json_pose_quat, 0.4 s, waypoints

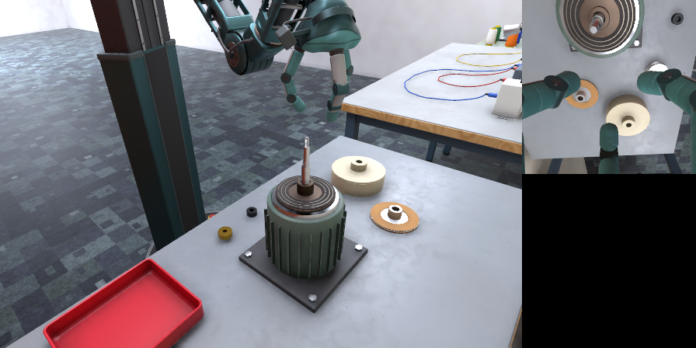R 485 -320 1028, 0 0 -100, -53 85 0, 57, tips 0 -37 152, 32 18 152, -32 18 152. Base. Camera 568 -851 1224, -30 80 -53, 94 32 -5
{"arm": {"position": [0.485, -0.320, 1.028], "rotation": [0.001, 0.277, -0.961, -0.001], "gripper": 0.057, "thumb": [0.000, -0.037, 0.152], "index": [0.032, 0.018, 0.152], "middle": [-0.032, 0.018, 0.152]}, "base": [0.000, 0.000, 0.000]}

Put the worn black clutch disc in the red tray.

{"arm": {"position": [0.472, -0.374, 1.004], "rotation": [0.000, 0.228, -0.974, -0.003], "thumb": [0.000, -0.036, 0.152], "middle": [-0.033, 0.018, 0.152]}}
